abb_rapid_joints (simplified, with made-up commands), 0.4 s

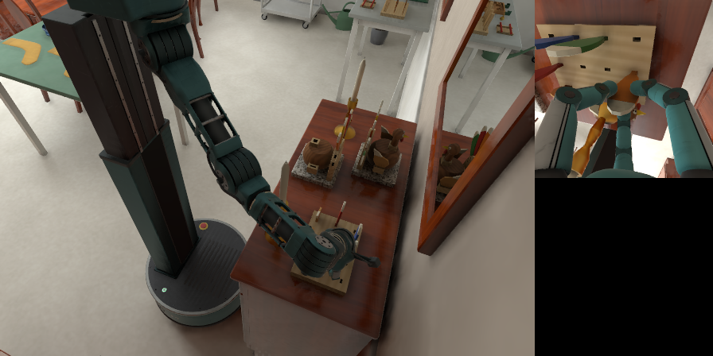R joints 31 52 44 53 -100 101, 587 -171 115, -2 26 -97, -51 -83 -21, 22, tips 0 -18 152, 16 9 153, -18 10 152. Torso joints 775. Base. Camera 565 -610 899, -22 62 -76, 93 37 3
MoveAbsJ [31.3,52.3,44.3,53.3,-100.4,101.1], v10, fine, tool0;
g_MoveTo 21.7;
Set_thumb [0.0,-18.5,152.5];
Set_index [15.7,9.1,153.0];
Set_middle [-18.1,10.5,152.5];
Set_torso [775.4];
Set_base [0.0,0.0,0.0];

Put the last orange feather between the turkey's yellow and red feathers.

MoveAbsJ [31.3,52.2,43.5,53.2,-99.8,100.3], v20, fine, tool0;
g_MoveTo 6.3;
Set_thumb [0.0,-10.3,152.5];
Set_index [7.7,4.4,152.9];
Set_middle [-11.9,6.2,152.5];
